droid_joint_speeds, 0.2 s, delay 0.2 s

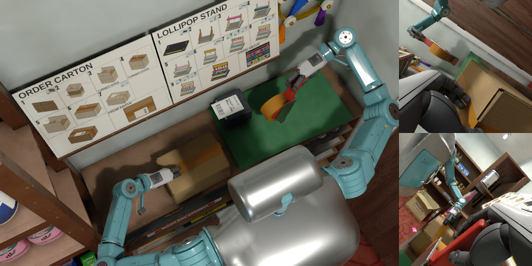R joints 51 61 -23 83 128 -99 -71, 414 -326 359, 4 42 -91, -10 90 42, 16, tips 19 29 124, 28 60 125, 3 60 125. L joints 29 57 -45 104 107 -49 -82, 402 185 121, 24 -30 -92, 5 95 -30, 46, tips 15 -16 124, 21 -77 126, 4 -77 126. Torso joints 420. Base. Camera -167 264 1648, 40 -15 -90, -45 -89 -5

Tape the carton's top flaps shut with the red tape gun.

[0.48, -0.06, -0.55, -0.87, -0.50, -0.27, -1.08, 1.00, -0.006, -0.002, 0.001, 0.000, 0.000, -0.007, 0.000, 0.000, 0.000, -0.01, -0.01, 0.00, -0.02, 0.00, 0.00, -0.02, 0.52, 0.000, 0.000, 0.000, 0.000, 0.000, 0.000, 0.000, 0.000, 0.000, 0.007, 0.000, 0.000, 0.00]
